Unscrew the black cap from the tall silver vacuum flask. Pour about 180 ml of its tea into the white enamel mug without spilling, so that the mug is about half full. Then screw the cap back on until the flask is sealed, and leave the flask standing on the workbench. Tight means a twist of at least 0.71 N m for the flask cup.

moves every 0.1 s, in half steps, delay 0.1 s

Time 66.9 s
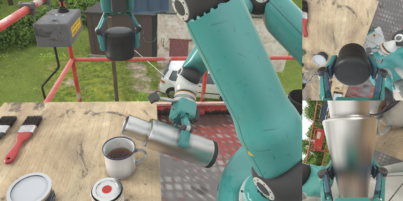C533 R518620380479545413461578550072e574537437 L482561410500600500597500524072e522519353

R500480514501516526500 L502496498
R500476516501518526500
R498476518501518524500
R496476520503518525500
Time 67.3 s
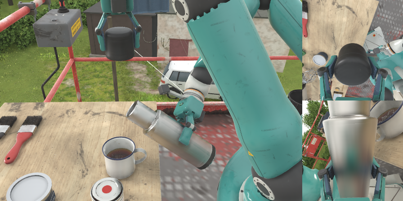C533 R517617383460539417452568555072e579534440 L482561410500600500597500524072e522519353

R492476521505518525500
R487478523505518525500
R483480524505518525500
R479482526507518525500
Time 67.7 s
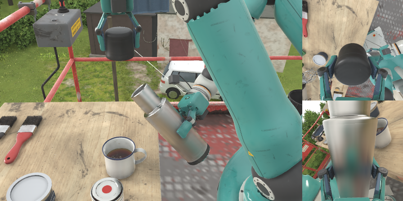C533 R515613387442533425448556564072e583531441 L482561410500600500597500524072e522519353

R475484527507518525500
R469486529509520523500
R464490532509520523500
R460490534511518523500
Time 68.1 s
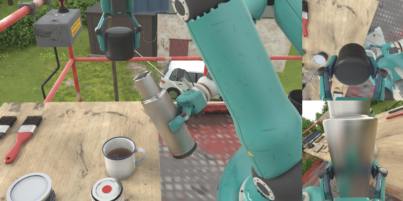C533 R510611394427525436449542575072e583532443 L482561410500600500597500524072e522519353

R454490535511518523500
R450492537512520521500
R445494538512520521500
R441496540514518522500
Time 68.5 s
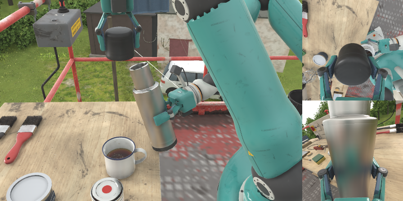C533 R500610402415516449454527585072e579536443 L482561410500600500597500524072e522519353

R437496541516518522500
R437496541516520522500
R439498539514518520500
R446502534512516515500
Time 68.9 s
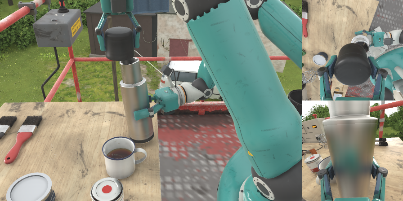C533 R486610411407506463464510593072e572543443 L482561410500600500597500524072e522519353

R463508524509512511500
R481512512505506507500
R494510503
R500504500
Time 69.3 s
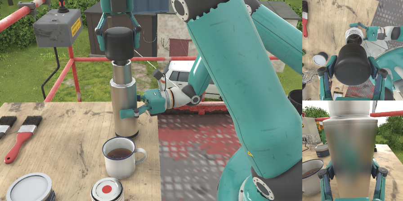C533 R477613417404500471471500596072e567550443 L482561410500600500597500524072e522519353

hold
R502496498
hold
hold
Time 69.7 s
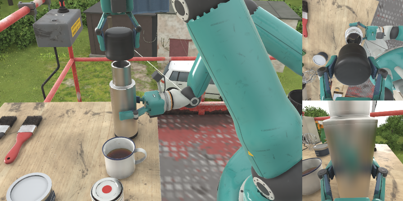C533 R477614417404500471471500596072e566551443 L482561410500600500597500524072e522519353

hold
hold
hold
hold
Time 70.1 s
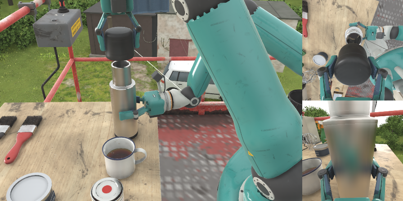C533 R477614417404500471471500596072e566551443 L482561410500600500597500524072e522519353

hold
hold
hold
hold
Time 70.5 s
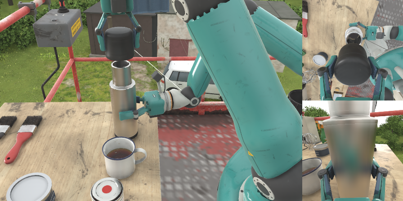C533 R477614417404500471471500596072e566551443 L482561410500600500597500524072e522519353

hold
hold
hold
hold
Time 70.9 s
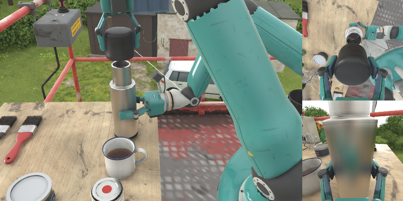C533 R477614417404500471471500596072e566551443 L482561410500600500597500524072e522519353

hold
hold
hold
hold
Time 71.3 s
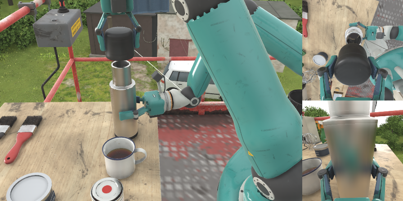C533 R477614417404500471471500596072e566551443 L482561410500600500597500524072e522519353

hold
hold
hold
hold
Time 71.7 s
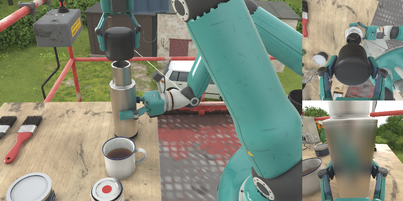C533 R477614417404500471471500596072e566551443 L482561410500600500597500524072e522519353

hold
hold
hold
hold
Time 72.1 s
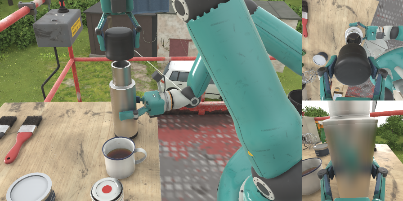C533 R477614417404500471471500596072e566551443 L482561410500600500597500524072e522519353

hold
hold
hold
hold
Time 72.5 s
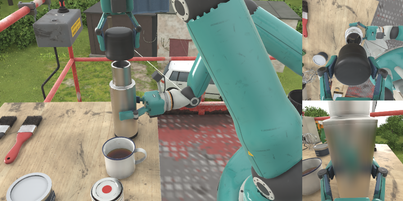C533 R477614417404500471471500596072e566551443 L482561410500600500597500524072e522519353

hold
hold
hold
hold
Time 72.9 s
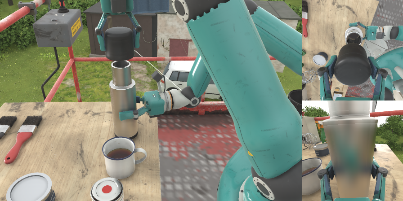C533 R477614417404500471471500596072e566551443 L482561410500600500597500524072e522519353

hold
hold
hold
hold
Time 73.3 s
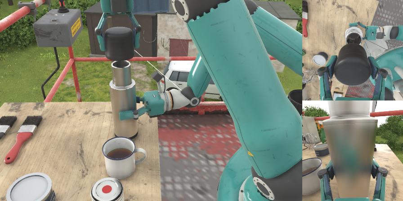C533 R477614417404500471471500596072e566551443 L482561410500600500597500524072e522519353

hold
hold
hold
hold
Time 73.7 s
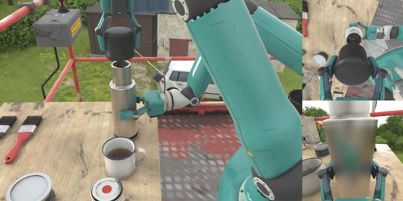C533 R477614417404500471471500596072e566551443 L482561410500600500597500524072e522519353

hold
hold
hold
hold
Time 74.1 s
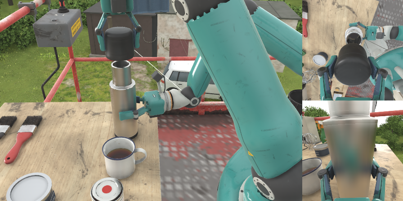C533 R477614417404500471471500596072e566551443 L482561410500600500597500524072e522519353

hold
hold
hold
hold
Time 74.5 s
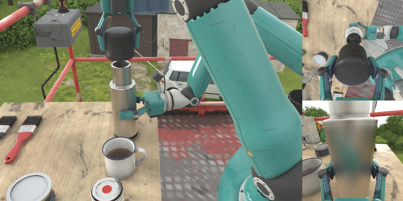C533 R477614417404500471471500596072e566551443 L482561410500600500597500524072e522519353

hold
hold
hold
hold
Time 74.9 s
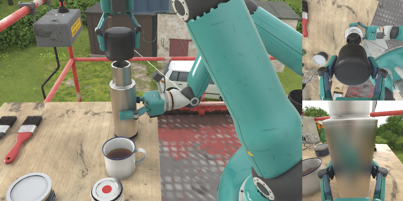C533 R477614417404500471471500596072e566551443 L482561410500600500597500524072e522519353

hold
hold
hold
hold
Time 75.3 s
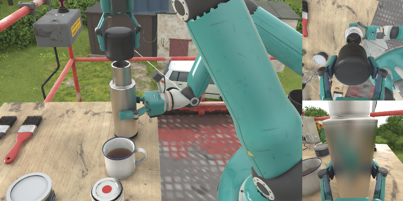C533 R477614417404500471471500596072e566551443 L482561410500600500597500524072e522519353

hold
hold
hold
hold
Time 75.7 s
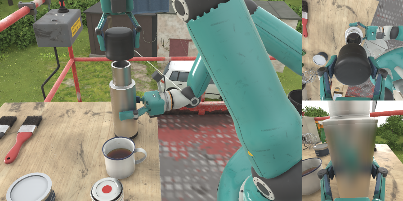C533 R477614417404500471471500596072e566551443 L482561410500600500597500524072e522519353

hold
hold
hold
hold
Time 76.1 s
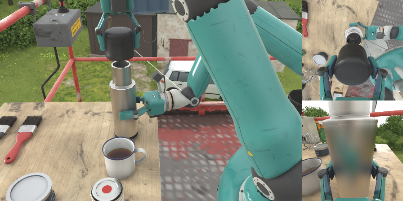C533 R477614417404500471471500596072e566551443 L482561410500600500597500524072e522519353

hold
hold
hold
hold
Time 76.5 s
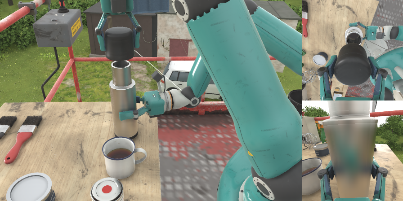C533 R477614417404500471471500596072e566551443 L482561410500600500597500524072e522519353

hold
hold
hold
hold
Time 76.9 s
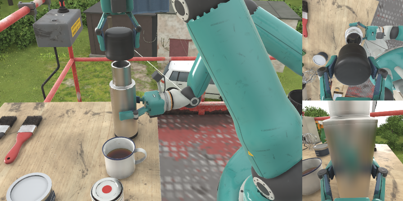C533 R477614417404500471471500596072e566551443 L482561410500600500597500524072e522519353

hold
hold
hold
hold
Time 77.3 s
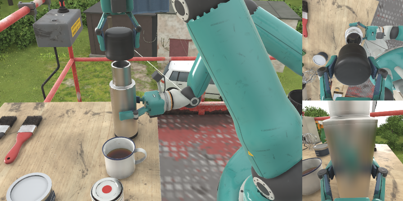C533 R477614417404500471471500596072e566551443 L482561410500600500597500524072e522519353

hold
hold
hold
hold
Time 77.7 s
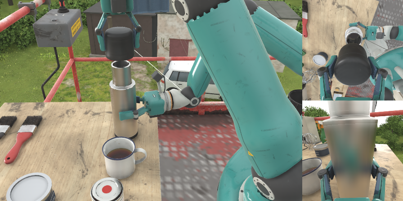C533 R477614417404500471471500596072e566551443 L482561410500600500597500524072e522519353

hold
hold
hold
hold
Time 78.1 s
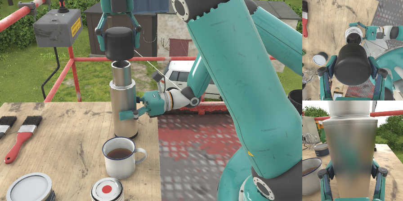C533 R477614417404500471471500596072e566551443 L482561410500600500597500524072e522519353

hold
hold
hold
hold
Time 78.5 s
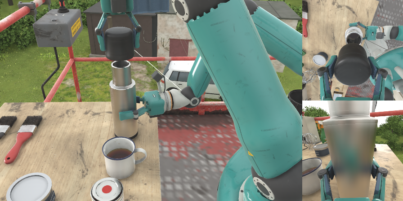C533 R477614417404500471471500596072e566551443 L482561410500600500597500524072e522519353

hold
hold
hold
L502500504
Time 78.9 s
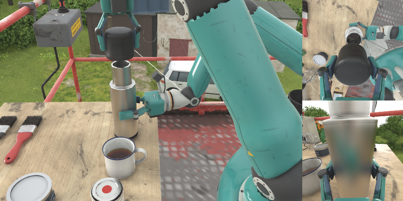C533 R477614417404500471471500596072e566551443 L482561410500600500597500524072e522519353

L501506510
L500512518
L499518524
L499520526
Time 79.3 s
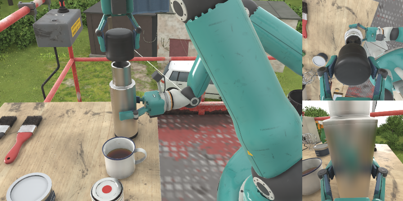C533 R477614417404500471471500596072e566551443 L481563412500600500597500524072e522520354

L499520524
L500518518
L501514510
L502508504
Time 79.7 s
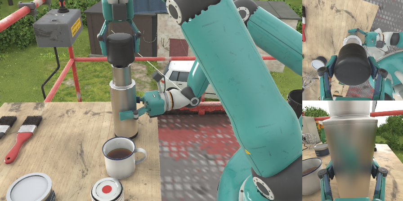C533 R477614417404500471471500596072e566551443 L481568417500600500597500524072e520522358

L502504500
hold
hold
hold
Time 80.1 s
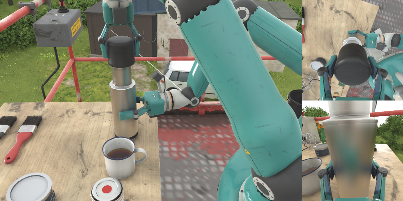C533 R477614417404500471471500596072e566551443 L481569418500600500597500524072e520522359

hold
L500496498
L500498498
L500502498
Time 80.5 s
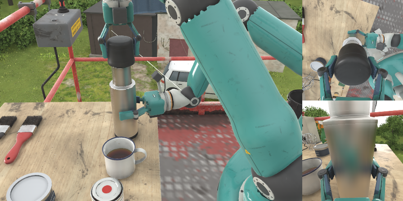C533 R477614417404500471471500596072e566551443 L481569418500600500597500524072e520522359

L502506498
L502506498
L502508498
L502508498
